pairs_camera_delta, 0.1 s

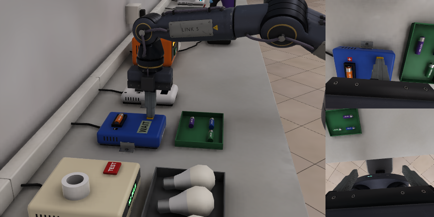R 294 -263 1086, 1 91 41, 15 -41 90, 110. L -32 9 1046, 0 91 41, 99 7 -14, 0. Camera 492, 0 -91 -41

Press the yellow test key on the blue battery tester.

R: position x=-1 y=+0 z=+0 | L: position x=+8 y=-32 z=-17 grip=+40
